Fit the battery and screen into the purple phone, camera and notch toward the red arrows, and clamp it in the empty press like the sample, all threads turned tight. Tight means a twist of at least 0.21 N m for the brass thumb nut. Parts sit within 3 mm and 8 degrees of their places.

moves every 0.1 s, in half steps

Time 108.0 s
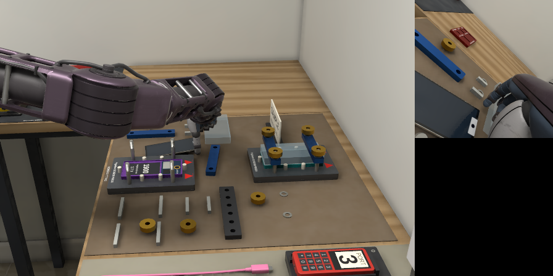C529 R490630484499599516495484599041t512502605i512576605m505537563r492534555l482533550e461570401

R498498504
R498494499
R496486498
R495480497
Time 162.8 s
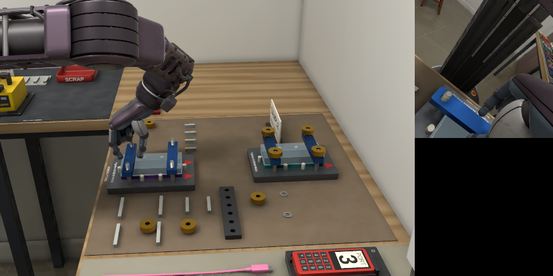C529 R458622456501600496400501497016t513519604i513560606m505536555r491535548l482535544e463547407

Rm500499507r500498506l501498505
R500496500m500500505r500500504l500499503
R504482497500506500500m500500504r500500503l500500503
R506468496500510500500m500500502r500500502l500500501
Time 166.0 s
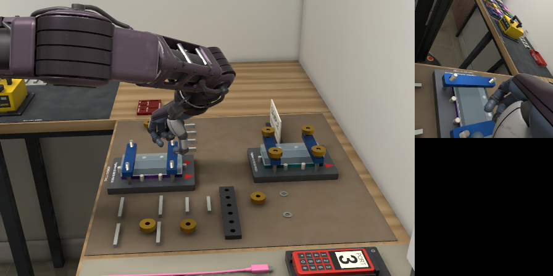C529 R479616446499600498428501569017t514518591i514559592m505537563r491534556l482533550e458546388

R540504481501544498500t500501499i500497499m500500499e487524465
R540504481500544500500t500502500i500499500
R540504481500544500500
R539504483500544500500i500501500
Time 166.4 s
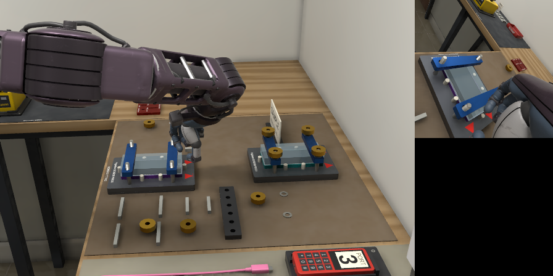C529 R487617442498600498451501587015t514520591i514558591m505537562r491534556l482533550e456550383

R539504483501544498500i500501500m500500501e486512474
R539504483501544498500e489516477
R540506481501544498500e488510479
R540506481501544498500
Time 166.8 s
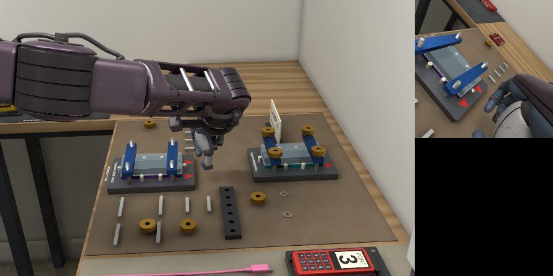C529 R495618438498600499479500598015t513520591i514559591m505537563r491534556l482533550e454552379

R540504481501544498500
R537506482500544500500
R539506483498544499500
R539506483499544497500
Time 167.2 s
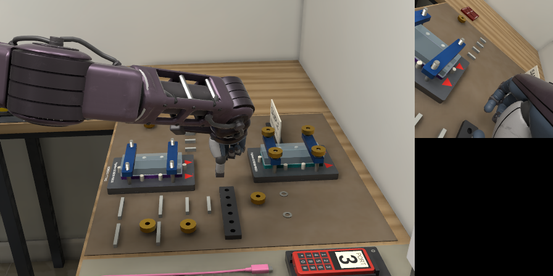C529 R503619435498600500508501600015t513520591i514559591m505537563r491534556l482533550e453553377

R539506483499544497500
R539508483501544498500
R540508481501544498500
R540508481500544500500
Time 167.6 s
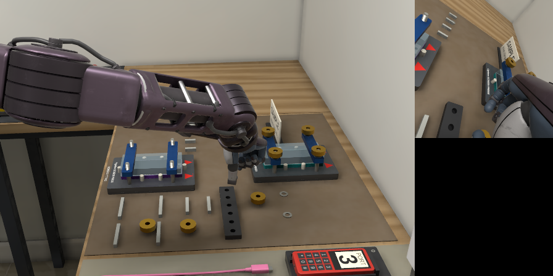C529 R511621431499600500536500593015t513520591i514559591m505537563r491534556l482533550e452553376

R540508481498544499500
R539508483499544497500
R539510483499544497500
R539510483501544498500e507502510
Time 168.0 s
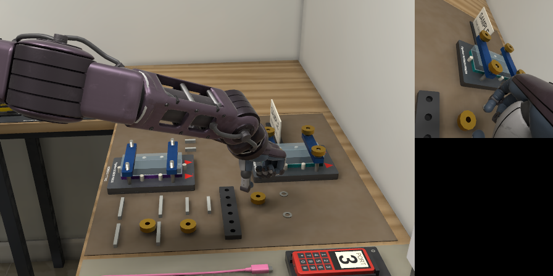C529 R519623427499600500562500579015t513520591i514559591m505537563r491534556l482533550e453552378

R539510483500544500500e507510510
R539512483500544500500e507514510
R540514481498546499500e510512516
R539516483499544497500
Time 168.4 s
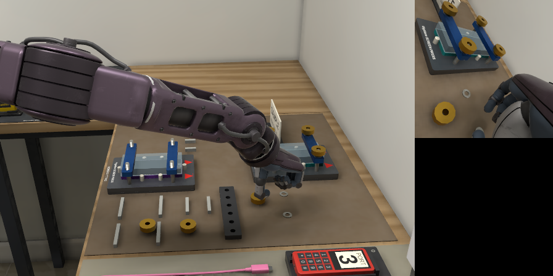C529 R527626423499600500582500557015t513520591i514559591m505537563r491534556l482533550e455554380

R536522484499542497500
R531522486499536497500
R519516491500524500500
R506506496500510500500
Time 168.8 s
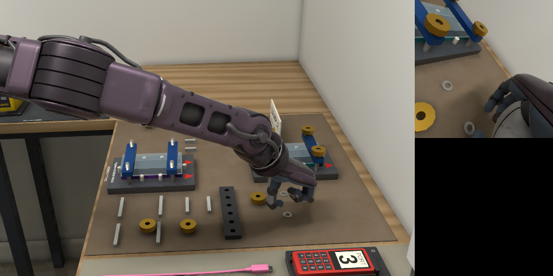C529 R532630421500600500592500539015t513520591i514559591m505537563r491534556l482533550e457555385

hold
hold
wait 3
R496498503
hold
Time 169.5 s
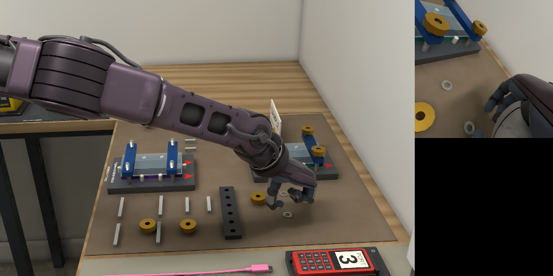C529 R532630421500600500592500539015t513520591i514559591m505537563r491534556l482533550e457555386

hold
hold
R497510501
R497522501e498528499
R498532499
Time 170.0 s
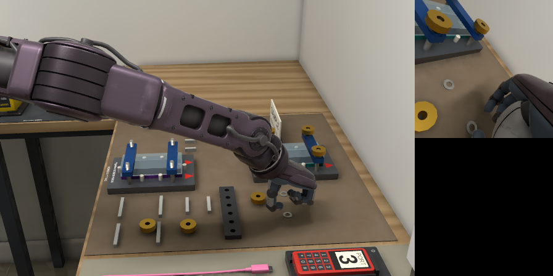C529 R532632421500600500592500540015t513520591i514559591m505537563r491534556l482533550e457557386

R496530498
R496518500
hold
R497498501
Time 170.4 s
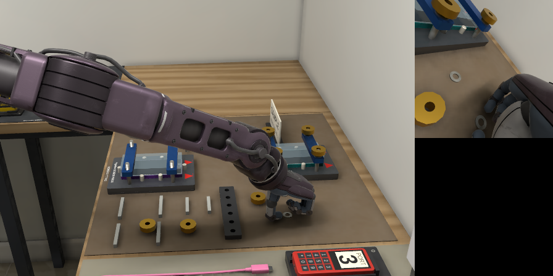C529 R532636421500600500592500540015t514520591i514559591m505537563r491534556l482533550e457560386

Rt501505499i500495500
hold
Rt501504500i501495500
Ri501495500
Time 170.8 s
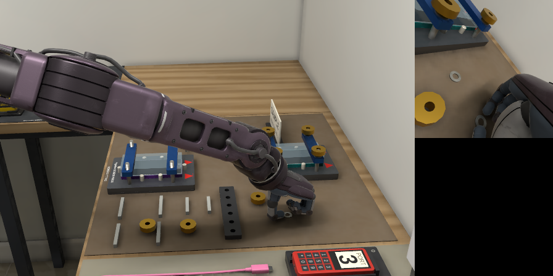C529 R532636421500600500592500539008t514525590i515554592m505537563r491534556l482533550e457560386

Rt500501500i500495500
Rt500502500i500495500
Rt500503500i500495500
Rt500501500i500497500
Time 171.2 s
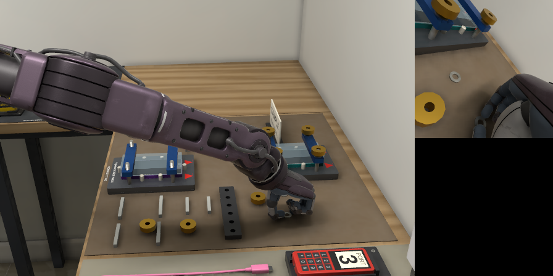C529 R532636421500600500592500540005t514526591i515550592m505537563r491534556l482533550e457560386

Rt500501498i500498498m500500499r500500499
Rt501502498i501497498m500500497r500500497l500500498
R497496501t501504498i501495498
R497484501m500500497l501500498
